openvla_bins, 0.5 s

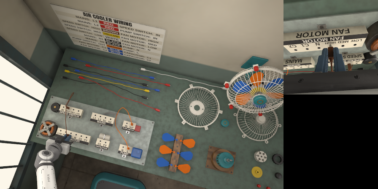R -397 227 1171, 13 -27 95, -97 -25 6, 11. Base. Camera 1255, 0 -27 -96

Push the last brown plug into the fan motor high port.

130 122 137 128 128 128 0 128 128 128
